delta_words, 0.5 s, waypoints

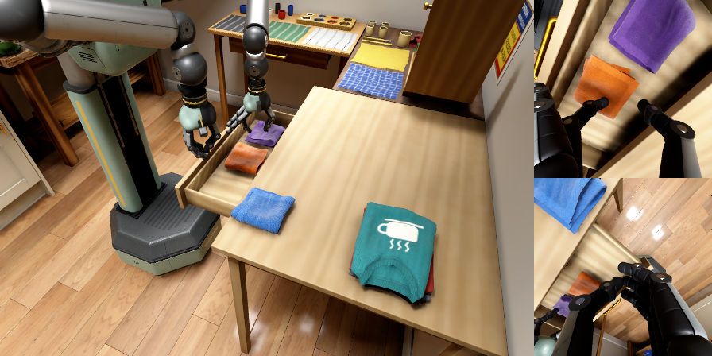R -171 567 695, -1 100 1, -92 0 -38, 0, tips 0 -8 144, 23 3 146, 0 6 148, -23 2 146. L -30 691 965, 0 100 0, 99 1 15, 42, tips 0 31 145, 23 -101 131, 0 -28 147, -23 -103 129. Base. Camera 1508, 0 70 72, 100 -1 0

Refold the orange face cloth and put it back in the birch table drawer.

R up 1t500502500i500500500m500496498r500500500 L right 3 down 15 near 13 tipnear 1 ccw 33 tipleft 2 open 1t500500500i500498499m500500500r500501500 B500500500
